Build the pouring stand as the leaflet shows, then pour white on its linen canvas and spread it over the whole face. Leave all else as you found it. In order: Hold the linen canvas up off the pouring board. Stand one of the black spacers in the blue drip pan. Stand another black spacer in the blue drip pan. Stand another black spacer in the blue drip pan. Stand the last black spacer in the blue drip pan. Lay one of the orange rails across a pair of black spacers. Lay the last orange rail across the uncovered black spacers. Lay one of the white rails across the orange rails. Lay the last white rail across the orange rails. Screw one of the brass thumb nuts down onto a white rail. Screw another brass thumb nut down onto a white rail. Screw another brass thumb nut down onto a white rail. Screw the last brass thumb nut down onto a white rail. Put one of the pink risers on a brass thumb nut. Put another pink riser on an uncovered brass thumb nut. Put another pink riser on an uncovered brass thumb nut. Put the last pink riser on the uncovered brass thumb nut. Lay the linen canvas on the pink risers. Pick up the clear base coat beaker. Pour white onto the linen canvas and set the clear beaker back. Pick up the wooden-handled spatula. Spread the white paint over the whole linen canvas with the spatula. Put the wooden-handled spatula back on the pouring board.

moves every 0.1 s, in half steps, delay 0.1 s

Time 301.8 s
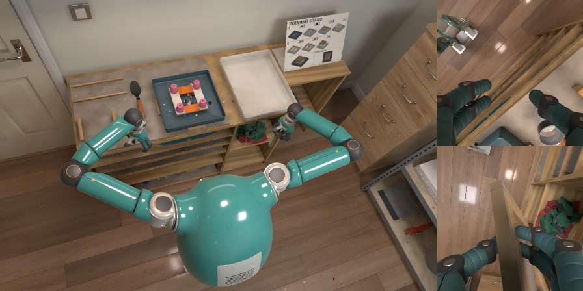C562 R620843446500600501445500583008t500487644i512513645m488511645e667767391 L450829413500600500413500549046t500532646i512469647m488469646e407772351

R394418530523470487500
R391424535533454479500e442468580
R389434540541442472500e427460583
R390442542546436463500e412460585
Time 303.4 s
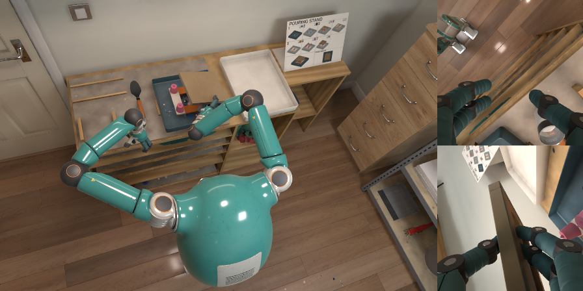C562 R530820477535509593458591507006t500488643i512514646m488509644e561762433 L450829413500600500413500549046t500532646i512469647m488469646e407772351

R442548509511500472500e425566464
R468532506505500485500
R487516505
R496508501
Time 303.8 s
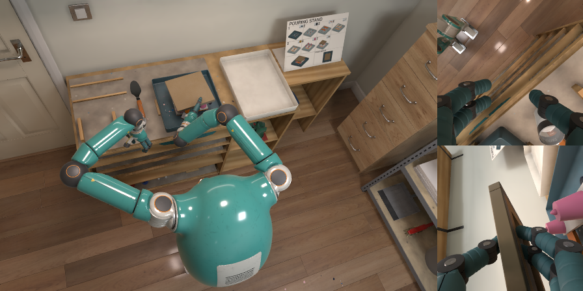C562 R516830479534492594481597515006t500488643i512514646m488509644e542776425 L449829413500600501413500549046t500532646i512469647m488469646e407772351

hold
hold
R495512515498506507500
R488524526495512510500
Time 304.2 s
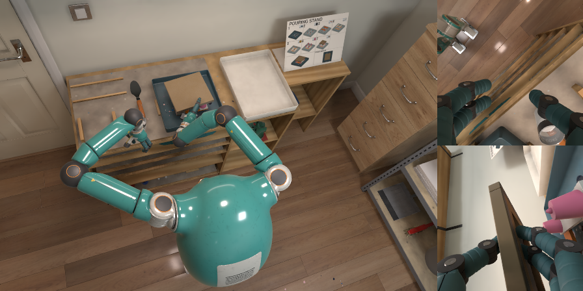C562 R515831480534492594481597515006t500488643i512514646m488509644e542777425 L450829413500600500413500549046t500532646i512469647m488469646e407772351

R488536526495514510500
R491536521497510508500
R493534511498506505500
R498528505
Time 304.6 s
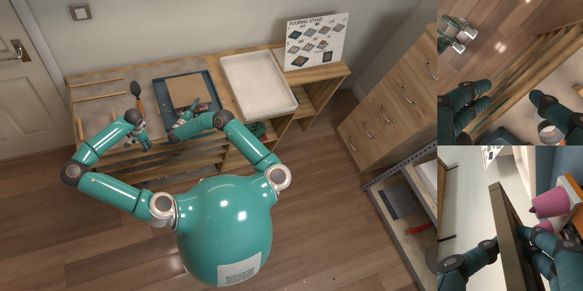C562 R513837485542498590476596514006t500488643i512514646m488509644e540785425 L450829413500600500413500549046t500532646i512469647m488469646e407772351

R500524500i500481492m500492497
R500518500
hold
R500504500
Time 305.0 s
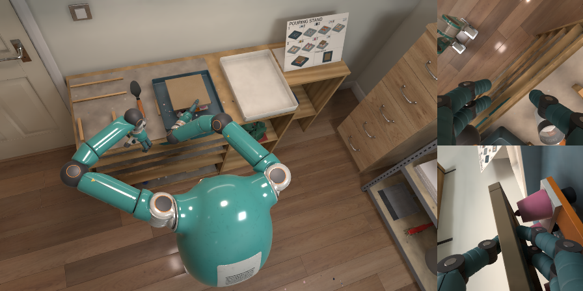C562 R513842485543498590475596514006t500488643i512514646m488509645e540790424 L450829413500600500413500549046t500532646i512469647m488469646e407772351

hold
hold
R501498504
R504494505
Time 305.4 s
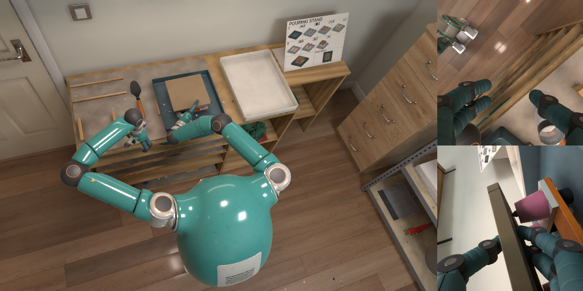C562 R513843485543498590475596514006t500488643i512514646m488510645e539791424 L450829413500600500413500549046t500532646i512469647m488469646e407772351

R507496508499500503500i500480491m500490496
R507500508498500505500
R504506505496500506500
R500510500496500506500
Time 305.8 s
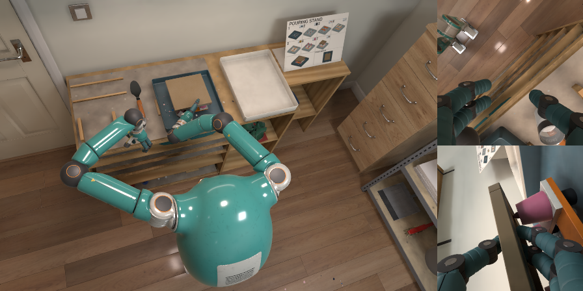C562 R514843487543500590474596513006t500489643i512514646m488510645e541790425 L450829413500600500413500549046t500532646i512469647m488469646e407772351

R500510500
R500506500
hold
hold
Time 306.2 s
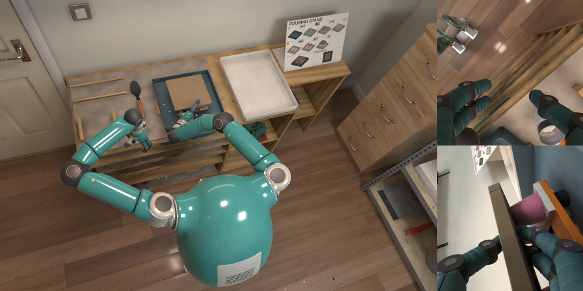C562 R514844487543502590472595511006t500489643i512514646m488510645e541790425 L450829413500600500413500549046t500532646i512469647m488469646e407772351

Rt500514493i500484493m500493497
Rt500505498i500494498m500498499
Rt500499500i500501500m500501500
Rt500498500i500502500m500502500
Rt500497500i500503500m500503500
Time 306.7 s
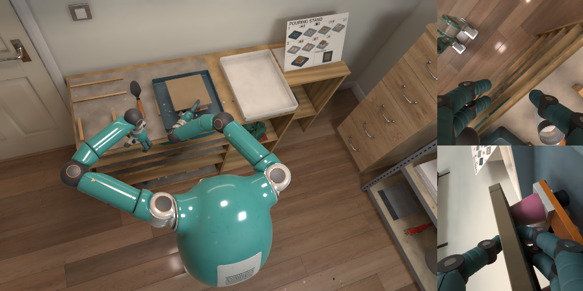C562 R514844487543502590472595511009t500487643i512516646m488511645e541790425 L450829413500600500413500549046t500532646i512469647m488469646e407772351

Rt500496500i500504500m500504500
Rt500485501i500512500m500515501
Rt500483502i500514500m500518501
Rm500515501
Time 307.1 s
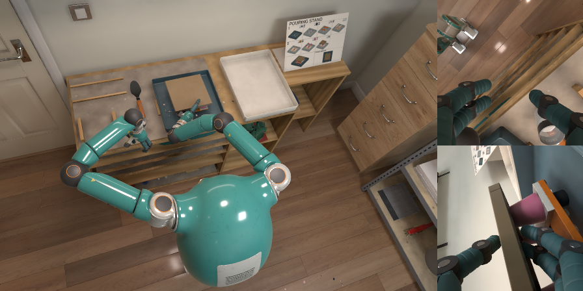C562 R514844487543502590472595511027t500478644i512523647m488520646e541790425 L450829413500600500413500549046t500532646i512469647m488469646e407772351

Rt500493501m500509500
Rm500504500
Rt500498500
R501500497498500501500
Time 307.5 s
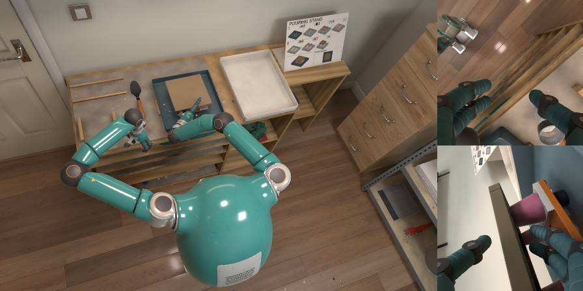C562 R514844487543502590472595511047t500468645i512532646m488531646e541790425 L450829413500600500413500549046t500532646i512469647m488469646e407772351

R504502488489500504500
R508500476478500510500e515458511
R513496465471500515500
R515492460468500516500
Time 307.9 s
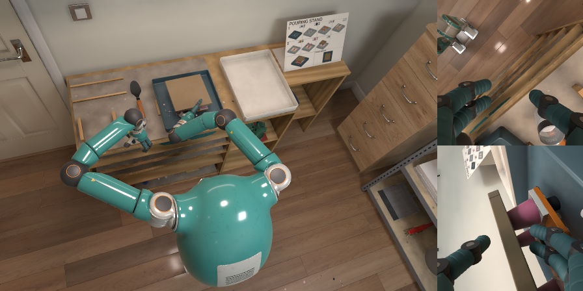C562 R515845483543514589467594501048t500467645i512532646m488532646e543786427 L450829413500600501413500549046t500532646i512469647m488469646e407772351

R516492462465500515500
R514478465465500515500
R514456463469500514500
R513436465476502511500
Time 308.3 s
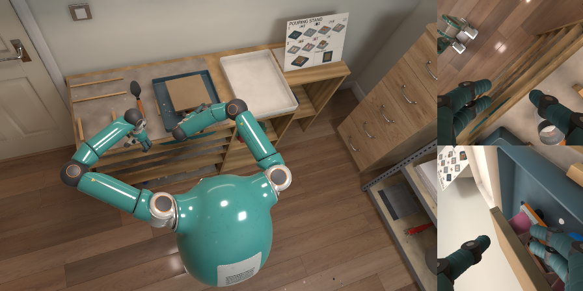C562 R518842475539541583456587478048t500467645i512532646m488532646e552773432 L450829413500600500413500549046t500532646i512469647m488469646e407772351

R509440473484502508500
R507456480489500504500
R505478490493500503500
hold
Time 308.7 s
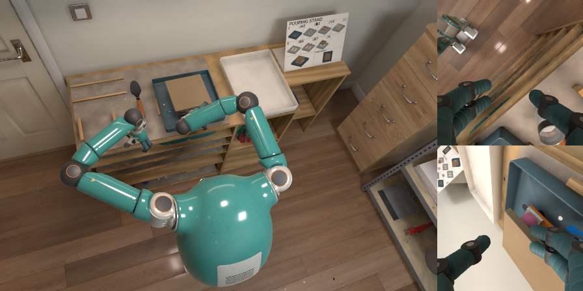C562 R520831469536552577451581468048t500467645i512532646m488532646e561762433 L450829413500600500413500549046t500532646i512469647m488469646e407772351

hold
hold
hold
R515504499498500501500e509492501 L499502503504508499500t500504500i500496500m500496500
R531508497494500500500 L498506505507520497500t500510500i500489500m500489500
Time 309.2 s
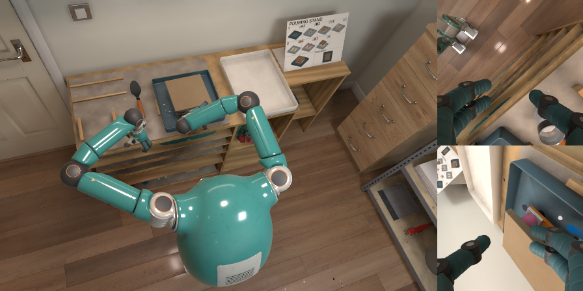C562 R520831469537553577451581468048t500467645i512532646m488532646e562761433 L450829413500600500413500549046t500532646i512469647m488469646e407772351

R559516493486498503500 L495512510514538497500t500510500
R587528486480496503500 L493518515522552496500
R611534483476496505500 L491522521529566498500
R623536481472496506500e635488517 L490524523535576502500
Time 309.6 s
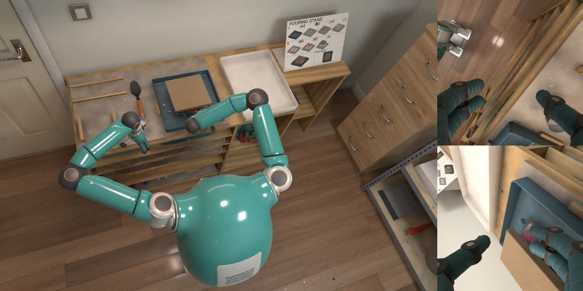C562 R532834467534560572450577460048t500467645i512532646m488532646e574759437 L449832415504599510428496570065t500542646i512460647m488460646e405773347

R629536479471494507500e647488504 L490522523536578506500
R630536476469494508500 L489522521538578509500
R630536476469494508500 L489518521542576514500
R632536476471494507500 L488518519543574518500
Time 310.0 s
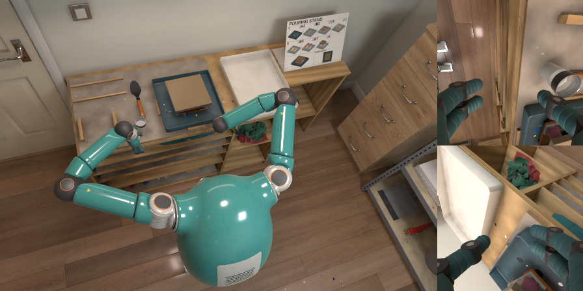C562 R559842462528576559448564443048t500467645i512532646m488532646e605757438 L447836421512594531477472593067t500543646i512459647m488459646e403775338

R631532474471494509500 L488514519545572522500
R631532474471494509500 L486514520544570526500
R633530473471494509500 L488512519546568532500
R631530472471492509500 L487510518549564533500
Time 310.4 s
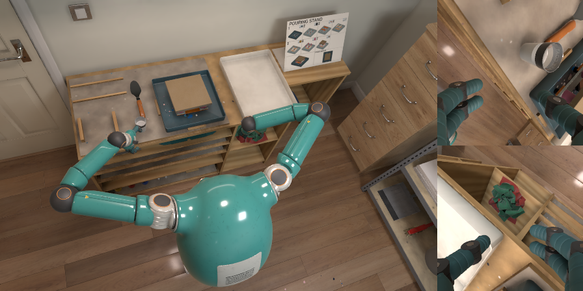C562 R587850456520588542448546428048t500467645i512532646m488532646e640761425 L444840426520583551531445577067t500543646i512459647m488459646e402775329

R632528469470492511500 L487510516550562537500
R632526471470492511500 L484510515552558540500
R632524471472492511500 L484508515553554544500
R629522473474490510500 L484506515554548546500
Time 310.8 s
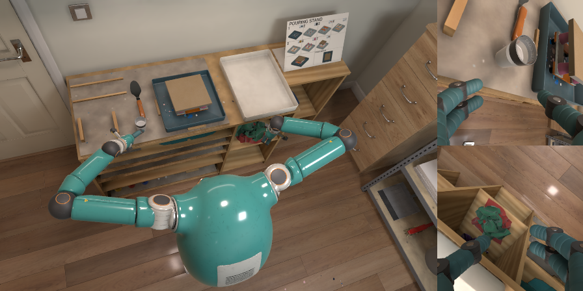C562 R615857449510597522450524417048t500467645i512532646m488532646e665768397 L441841430527567569574439530067t500543646i512459647m488459646e402776324

R610518475476492509500e527520425 L485504512551542545500
R588514479481494507500 L486502508546536542500
R567510485485494506500e507506480 L488502507540530538500e496524491
R543506490490496502500e506502487 L489500506534522532500e495532487
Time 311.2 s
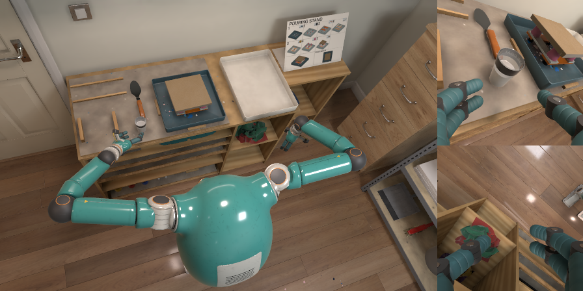C562 R638861443502600506453506412048t500467645i512532646m488532646e671772380 L439842432532549581592465485067t500543646i512459647m488459646e402778322

R528504494494498500500 L489504504530518529500
R518502495496498501500 L489500504526514524500
R510500498 L493498503520510520500
L494500502514506514500
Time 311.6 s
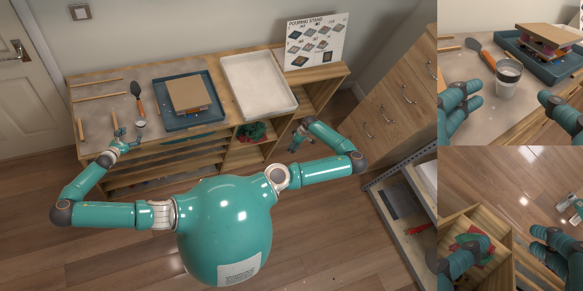C562 R645862441499600500455500411048t500467645i512532646m488532646e672773378 L436842433534538586594492466067t500543646i512459647m488459646e401784319

L496502501507504506500
R498500501
hold
hold
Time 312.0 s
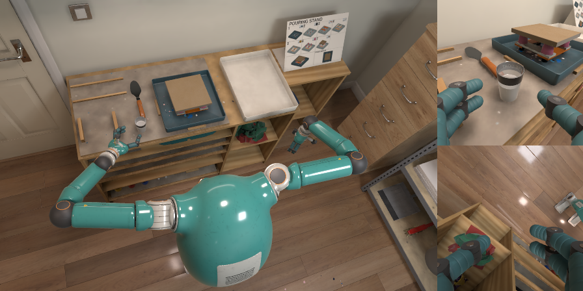C562 R646862441499600500455500411048t500467645i512532646m488532646e672773378 L436842434535534587593500462067t500543646i512459647m488459646e401785319

L508514514
L514532531
L520546548
L522550558
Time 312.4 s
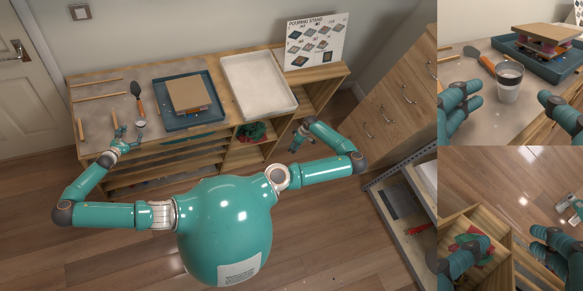C562 R646862441500600500455500411048t500467645i512532646m488532646e672773378 L437845437535534587593500462067t500543646i512459647m488459646e401791322

L523544562
L521536556
L517524545
L513514534
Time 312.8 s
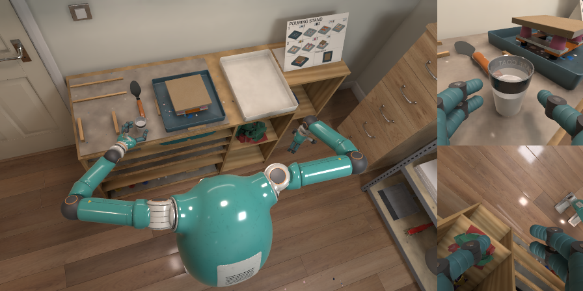C562 R646862441500600500455500411048t500467645i512532646m488532646e672773378 L442854449535534587593500462067t500543646i512459647m488459646e402806332

L507508519
hold
hold
hold
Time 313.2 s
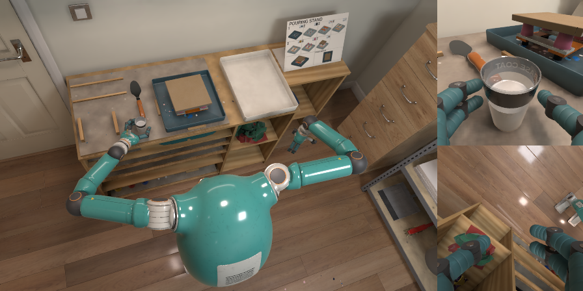C562 R646862441500600500455500411048t500467645i512532646m488532646e672773378 L444856454535534587593500462067t500543646i512459647m488459646e404811336

Lt500496500i500504500m500504500
Lt500495500i500505500m500505500
Lt500495500i500505500m500505500
Lt500495500i500505500m500505500
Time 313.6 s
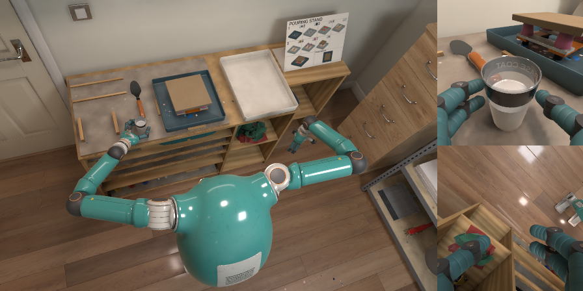C562 R646862441500600500455500411048t500467645i512532646m488532646e672773378 L444856454535534587593500463060t500539646i512462647m488462646e404811336

Lt500495500i500505500m500505500
Lt500495500i500505500m500505500
Lt500495500i500505500m500505500
Lt500495500i500505500m500505500
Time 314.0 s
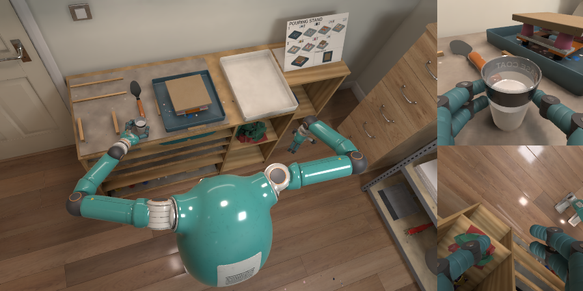C562 R646862441500600500455500411048t500467645i512532646m488532646e672773378 L444856454535534587593500463048t500533646i512468647m488468647e403811336

Lt500498500i500501500m500505500
Lt500497499i500502499m500502499
Lt500493498i500505499m500504499
Lt500488497i500508498m500507498
L500496500i500509498
L501482502t500489498m500509499
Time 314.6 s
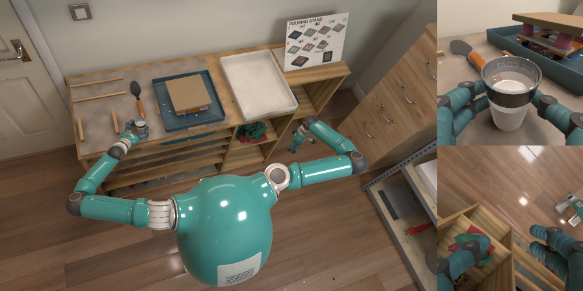C562 R646862441500600500455500411048t500467645i512532646m488532646e672773378 L444856454535534587593500463044t500531645i512469646m488469646e403811336

L504464505
L515450518
L527444532
L542440548e515536535
